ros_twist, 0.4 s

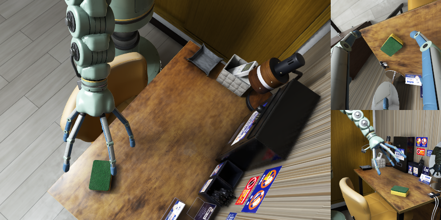R 418 -557 166, 35 -49 -80, 92 34 19, 182, tips 0 -101 192, 95 -31 192, 59 81 192, -59 81 192, -96 -31 192. Camera 600 -597 862, -14 34 -93, 78 61 11

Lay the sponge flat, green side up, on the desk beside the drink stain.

finished: true
